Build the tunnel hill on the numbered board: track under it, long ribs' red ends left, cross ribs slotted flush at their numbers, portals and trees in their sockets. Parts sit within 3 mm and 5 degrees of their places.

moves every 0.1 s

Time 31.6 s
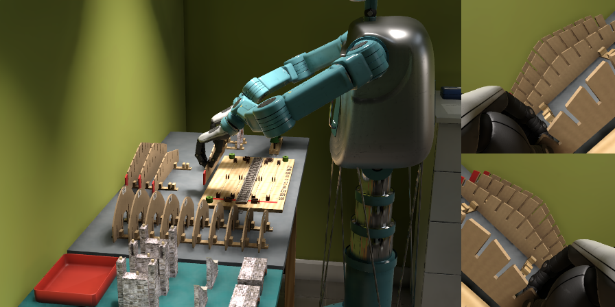C518 R490677828493600501402493517000t515539624i523554625m507554625e561623882 L481679777492600502598508483000t515461624i523446625m506446625e525620701

R552503492e517509513 L552503492
R551503492e516509510 L552503492
R551503492e515510508 L551502491
R551502491e515511505 L551502491
R551503492e514512503 L551503492
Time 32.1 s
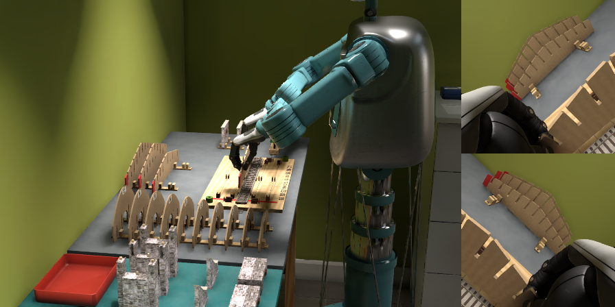C518 R518678823493600501402493517000t515539624i523554625m507554625e570628888 L508680772492600502598508482000t515461624i523446625m506446626e531625694

R549502493e513512501 L549502493499500500500
R541502493500500500500e511511500 L542502493
R531502495e508509498 L531502495
R517503497 L517503497
R506504499 L505504499
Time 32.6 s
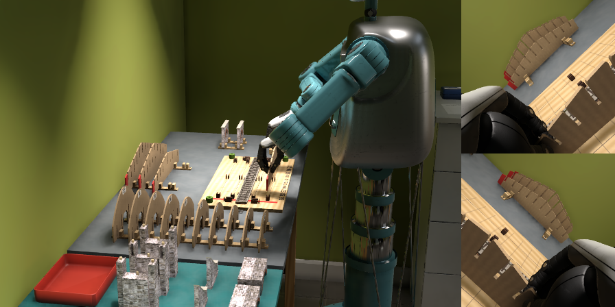C518 R537679819493600501402492517000t515539624i523554625m507554625e575633888 L527681769492600501598508482000t515461624i523446625m506446626e535631694

R500504500 L500504500
R500503500 L500503500
R500502500
hold
hold
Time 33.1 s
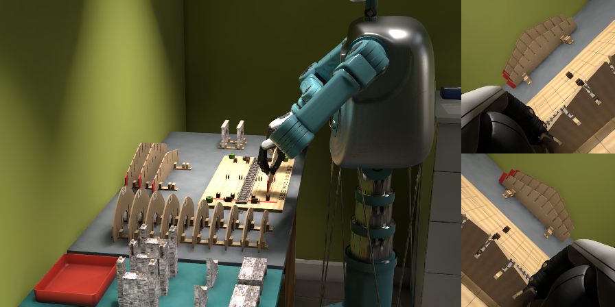C518 R537681819493600501402493517000t515539624i523554625m507554625e575633887 L527682769492600501598508482000t515461624i523446625m506446626e536631694

hold
R499502501500500499500 L500503500500499499500
R498505501500499498500 L500507501501498498500
R498508501 L500510501
R499510501 L500511500
R500512500 L500512500
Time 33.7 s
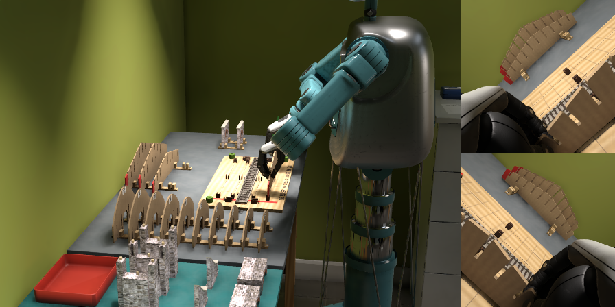C518 R536684820495600501401495516000t515539624i523554625m507554625e576634888 L527686769494600502599506484000t515461624i523446625m506446626e537633694

R500512500 L500511500t500490497m499506497
L500507500
R500502500
hold
hold
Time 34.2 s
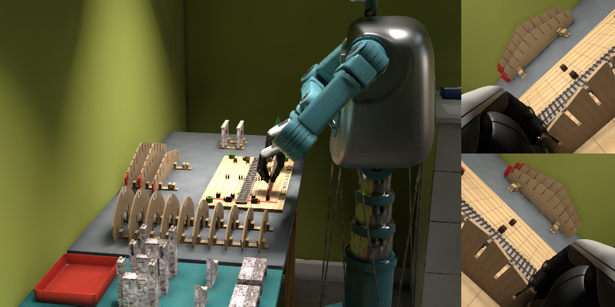C518 R536687820495600501401495516000t515539624i524554625m506554625e577635887 L527688770494600502599506484000t515461624i524446625m506446625e538634694

Rt500507498i500496499m499497499 Lt500492497i500503499m500504498
Rt500502500i500499500m500499500 Lt500497499i500501500m500501499
Rt500499500i500501500m500501500 Lt500501500i500499500m500499500
Rt500499500i499501500m500501500 Lt500501500i500499500m500499500
Rt500498500i499502500m500502500 Lt500502500i500498500m500498500
Rt500498500i500503500m500503500 Lt500502500i500497500m500498500
Rt500495500i500505500m500506500 Lt500506500i500494500m500494500
Ri500505500
Ri500504500
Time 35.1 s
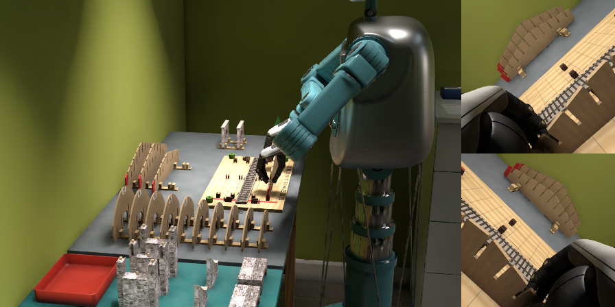C518 R536687820495600501401495516011t515534624i523560625m507560625e577635887 L527689769494600502599506484012t515467624i524440625m506440625e538634693

Rt500498500
Lm501499500
hold
hold
R500491500 L500491500e495495501
R500482500 L500482500
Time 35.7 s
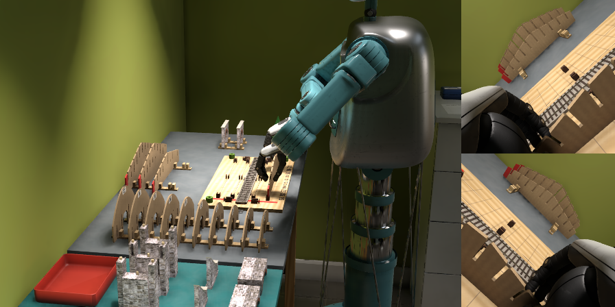C518 R536684820495600501401494516015t515532624i523562625m507562626e577634887 L527686769494600502599506484015t515468624i524439625m507438625e537633694

R500474500e491491501 L499475500
R498470501e489489501 L497471500
R484473503500500501500e488487502 L484474503500501501500
R468481507501500502500e489485503 L468481507500501502500
R456490509501500502500e489485503 L456490510500500502500
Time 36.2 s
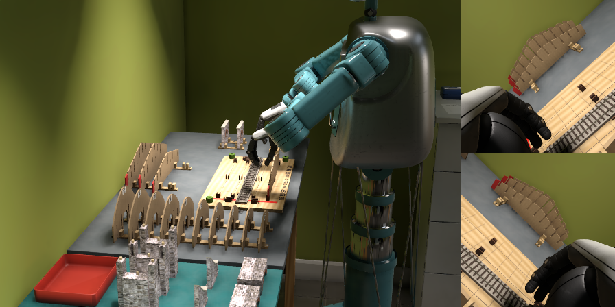C518 R527672822493600502402492516015t515532624i523562625m507562625e571628889 L518674771492600502598508483015t515468624i524439625m507438625e532627694

R450496510500500503500e490487501 L450496511500500503500
R449499511500500504500e491490500 L449498511500500504500
R449499511500500504500e490491498 L449498510501500504500
R449500511500500504500e489492495 L449499510501500503500
R449500510500500504500e488493493 L448500511501501503500
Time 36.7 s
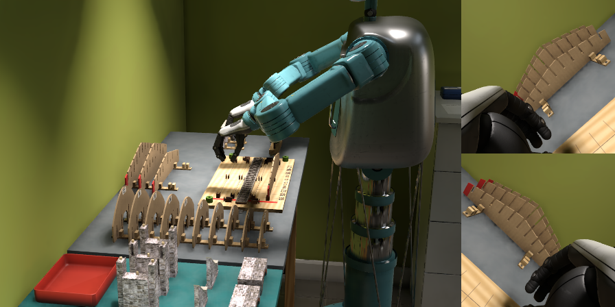C518 R500672828487599503402487516015t515532624i523562625m507562626e566623888 L491673778487599502598513484015t515468624i524439625m507438625e527621698

R449500510500500504500e487494490 L448499511501501504500
R449499511500500504500e487494488 L449499511501500504500
R450500511500500504500e486494486 L449499510501500504500
R452500510500500504500 L451500510500500504500
R460500508501500503500 L459500508500500503500
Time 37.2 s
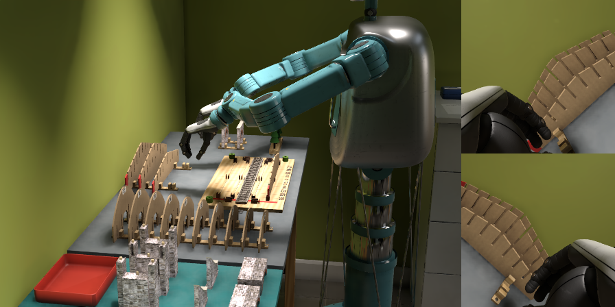C518 R473671834482598503403482517015t515532624i523562625m507562626e558619881 L464673784482598503597519483015t515468624i524439625m507438625e522618708

R470500506501500503500 L471500506501501503500
R485500503500500502500 L485500503
L495500501500500501500
R500500500
R500501500
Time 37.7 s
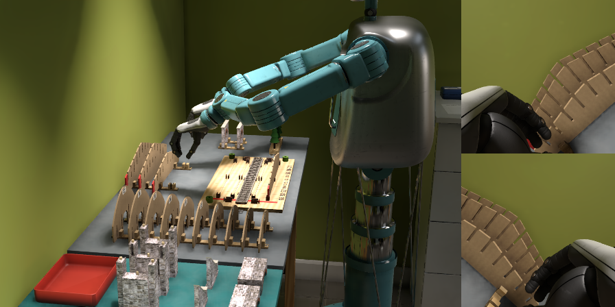C518 R468671835480598503403480516015t515532624i523562625m507562626e556619878 L458673785480598503596521483015t515468624i524439625m507438625e521618712

hold
hold
hold
L501501500
R500501499
hold
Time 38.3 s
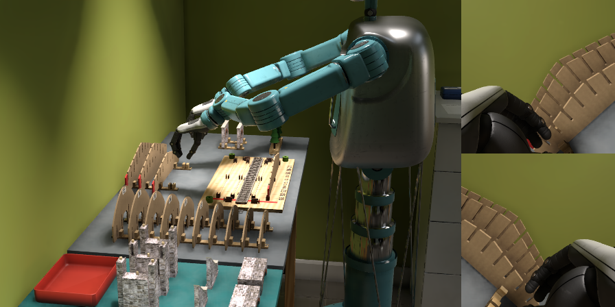C518 R468671835480598503403480516015t515532624i523562625m507562626e556619878 L459673785480598503596521483015t515468624i524439625m507438625e521618712

hold
hold
B504501500
B516503500
B531506500
B542508499
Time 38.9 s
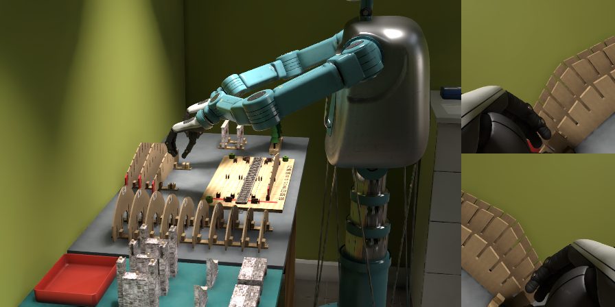C518 R461671835479598503404479516015t515532624i523562625m507562626e549619878 L452672785479598503596521483015t515468624i524439625m507438625e514618712

B543509499
B534507500
R503498500 B518504500
hold
hold
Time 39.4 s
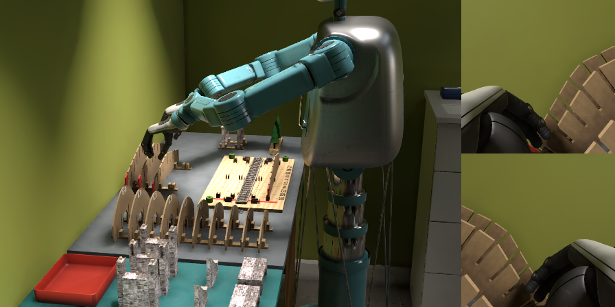C518 R445672835480598503403480517015t515532624i523562625m507562626e533619878 L436673785480598504596520483015t515468624i524439625m507438625e499618712

hold
hold
hold
hold
R501501500 L501501500
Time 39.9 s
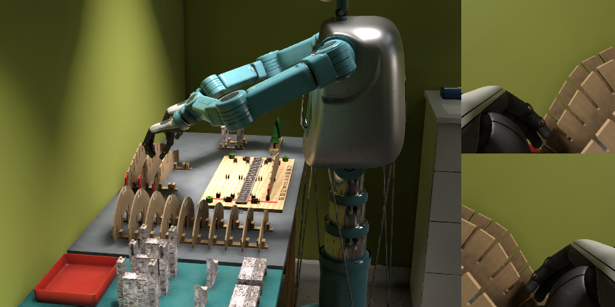C518 R446671835480598503404480517015t515532624i523562625m507562626e534619878 L437673785480598504596521483015t515468624i524439625m507438625e499618712

R501509500 L501509500
R501518501 L501518501
R501522501 L501521501
R501519500 L501519500
R501512500 L501512500
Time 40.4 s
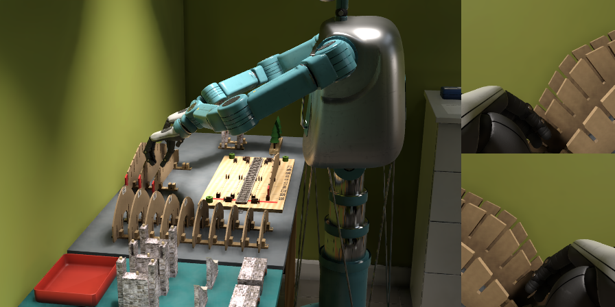C518 R447680836480598503403480517015t515532624i523562625m507562626e535623876 L437681785480598504596521483015t515468624i524439625m507438625e501622714

hold
hold
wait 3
R500500501 L500499501
hold
hold
